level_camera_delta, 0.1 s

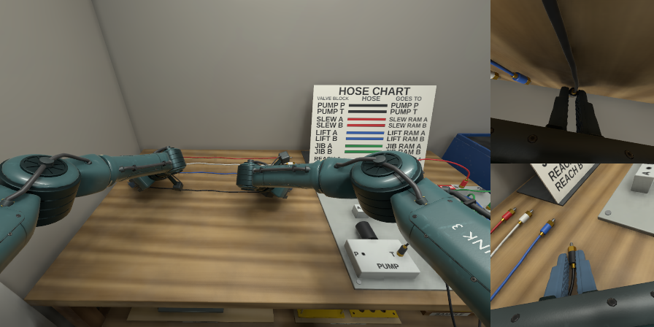R 139 452 535, 62 58 53, 65 0 -76, 11. L -364 446 544, -78 57 26, -32 -1 -95, 11. Base. Head 0 34. Camera 1347, 0 56 83, 100 0 0

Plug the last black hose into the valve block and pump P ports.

R500499500500500500489 L501499500500500500489 B500500500
